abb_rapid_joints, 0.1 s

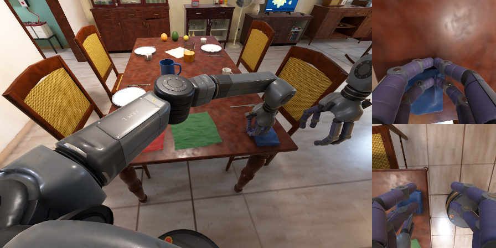R joints 86 56 -81 78 -94 95 -5, 673 -313 923, 0 0 -100, -89 -45 0, 65, tips 22 -42 176, 22 42 176, -22 43 176, -22 -42 176. L joints 86 -3 -100 41 -95 77 72, 732 -111 791, 15 7 -99, 88 44 16, 0, tips 22 6 177, 22 -9 178, -22 -8 177, -22 10 178. Torso joints 552. Camera 124 29 1375, 65 25 -72, 36 -93 0
T_ROB_R: MoveAbsJ [86.1,55.5,-81.0,78.2,-93.5,94.9,-4.7], vmax, fine, tool0;
T_ROB_R: g_MoveTo 64.7;
T_ROB_R: Set_thumb [22.1,-41.9,175.9];
T_ROB_R: Set_index [22.1,42.0,175.9];
T_ROB_R: Set_middle [-22.1,42.5,176.1];
T_ROB_R: Set_ring [-22.1,-42.0,175.6];
T_ROB_L: MoveAbsJ [85.5,-3.0,-99.6,40.7,-94.5,77.3,72.0], vmax, fine, tool0;
T_ROB_L: g_MoveTo 0.0;
T_ROB_L: Set_thumb [22.3,6.1,177.4];
T_ROB_L: Set_index [22.1,-9.2,177.6];
T_ROB_L: Set_middle [-22.1,-7.7,176.9];
T_ROB_L: Set_ring [-22.1,10.0,178.4];
Set_torso [552.4];

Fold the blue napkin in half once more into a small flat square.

T_ROB_R: MoveAbsJ [86.1,55.5,-81.0,78.1,-93.5,95.0,-4.7], vmax, fine, tool0;
T_ROB_R: g_MoveTo 64.8;
T_ROB_R: Set_thumb [22.2,-42.4,175.9];
T_ROB_R: Set_index [22.1,42.3,175.9];
T_ROB_R: Set_ring [-22.1,-42.3,175.6];
T_ROB_L: MoveAbsJ [85.4,-3.3,-99.7,40.2,-94.5,77.3,71.9], vmax, fine, tool0;
T_ROB_L: Set_thumb [22.3,0.3,174.4];
T_ROB_L: Set_index [22.1,-0.3,173.5];
T_ROB_L: Set_middle [-22.1,-0.8,173.8];
T_ROB_L: Set_ring [-22.1,-0.5,173.7];
